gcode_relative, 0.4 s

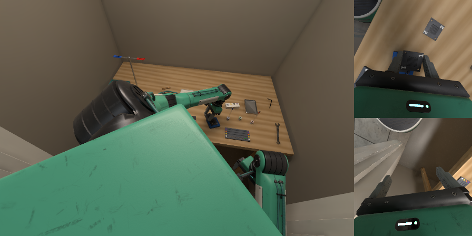R 419 66 1017, 0 0 -100, 0 100 0, 110. L 559 489 879, -26 6 -96, 23 97 0, 49. Camera 91 67 1683, 28 51 -81, 88 -48 0

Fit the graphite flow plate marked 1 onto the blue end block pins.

T2 G91 G1 X21.1 Y-23.7 Z-15.4 A0.0 B-0.2 C-1.1 S37.8
